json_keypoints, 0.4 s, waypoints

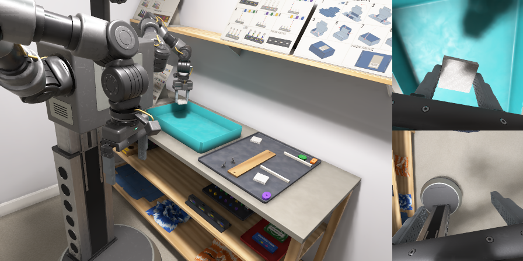R 422 -258 348, 0 0 -100, 13 -99 0, 110. L -48 656 147, 0 0 -100, 59 81 0, 55. Base. Camera 833 -659 733, -45 78 -44, 84 54 9
{"right": {"points": [421.8, -258.0, 467.8, 413.5, -193.6, 347.8, 430.6, -322.5, 347.9]}, "left": {"points": [-48.0, 655.6, 266.9, -26.3, 685.9, 146.9, -70.5, 625.4, 147.0]}, "base": [0.0, 0.0, 0.000]}

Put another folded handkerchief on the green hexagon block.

{"right": {"points": [420.0, -258.9, 467.8, 412.3, -194.6, 347.7, 428.5, -323.6, 347.9]}, "left": {"points": [-49.2, 655.4, 267.3, -28.3, 682.8, 147.3, -69.2, 627.8, 147.2]}, "base": [-108.1, -7.4, 0.139]}
